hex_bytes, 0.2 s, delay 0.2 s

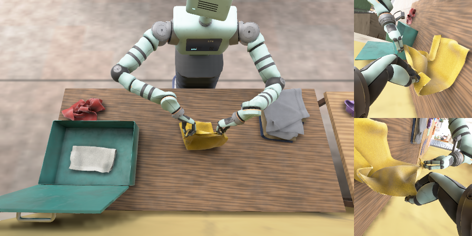R 50 942 238, 0 57 -82, 100 0 0, 0, tips 12 29 105, 17 37 97, 4 39 96. L 219 941 254, 0 93 -37, 100 1 3, 0, tips 10 -34 104, 17 -34 102, 4 -43 105. Base. Camera 1135, -1 94 33, 100 1 0

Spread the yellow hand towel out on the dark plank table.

7BD8046E380F7FE7EDFFF80080080080080080080080080085580A6E4800800800FFF800800800800800800800800800800800800
